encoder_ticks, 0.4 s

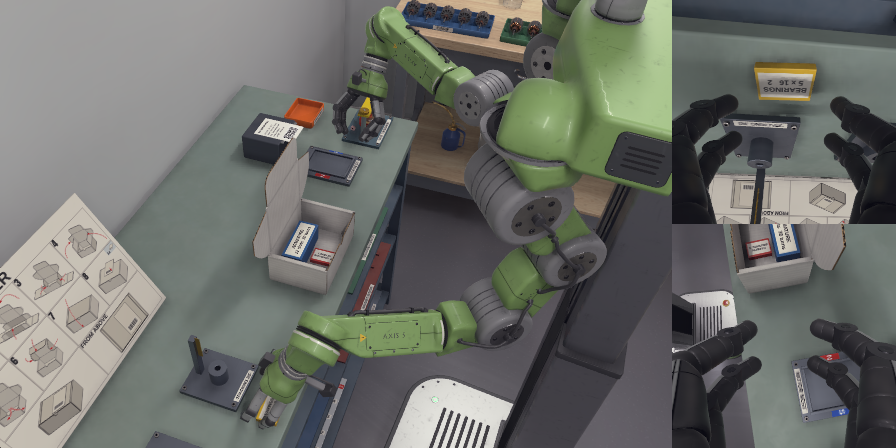R joints 26 -7 86 24 96 -149 50, 501 -254 1040, 4 57 -82, 100 -7 0, 44, tips 19 -30 146, 18 30 146, -18 29 146, -18 -30 147. L joints 39 -39 52 90 43 -98 -90, 398 386 900, 41 6 -91, -15 99 0, 77, tips 19 47 147, 18 -47 146, -18 -47 147, -18 47 147. Torso joints 794. Base. Camera 56 866 1921, 28 -65 -70, -91 -42 2
2343,1966,3022,2326,3141,353,2619,44,19,-30,146,18,30,146,-18,29,146,-18,-30,147,2496,1607,2643,3068,2534,930,1022,77,19,47,147,18,-47,146,-18,-47,147,-18,47,147,794,0,0,2048

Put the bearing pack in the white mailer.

2343,1966,3022,2326,3141,353,2619,44,19,-29,146,18,30,146,-18,29,146,-18,-30,147,2495,1625,2598,3044,2506,999,984,78,19,47,147,18,-47,146,-18,-47,147,-18,47,147,794,0,0,2048
